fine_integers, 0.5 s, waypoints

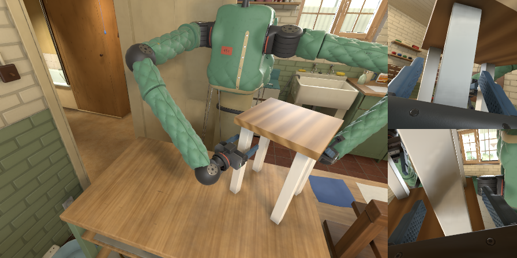R 608 201 271, -90 41 14, -42 -91 0, 80. L 504 453 276, 67 -45 58, -56 -83 0, 79. Camera 1242 252 700, -78 -34 -53, -41 91 3
60759,20120,27124,-18246,4043,21099,7994,50445,45299,27573,11803,-3620,23076,7950

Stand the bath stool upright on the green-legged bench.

66361,17555,26975,-18319,4107,21045,7940,45658,48430,24898,11785,-3588,23079,8037
